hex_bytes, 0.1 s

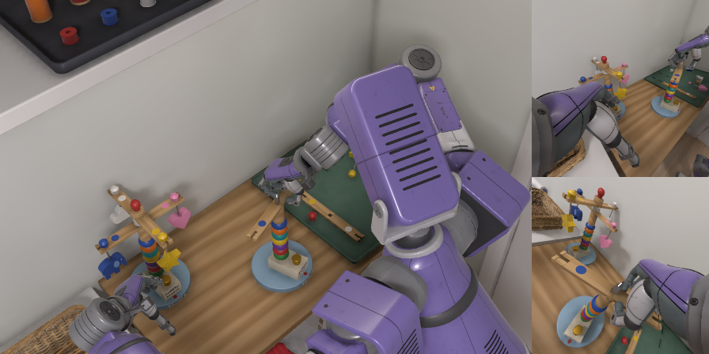R -30 1108 976, 0 100 -3, -88 1 48, 12, tips 18 28 107, 18 65 108, 7 45 63, -10 42 56. L -269 1077 684, 47 87 17, 35 0 -94, 96, tips 15 12 123, 21 -106 124, 4 -106 125, -13 -107 122. Base. Camera 1344, -4 72 69, 100 6 0

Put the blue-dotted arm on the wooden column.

800800800800800800FFF7F47D78157F382B816800800800800800800800800800800800800000800800800800800800800800800800800800800800800
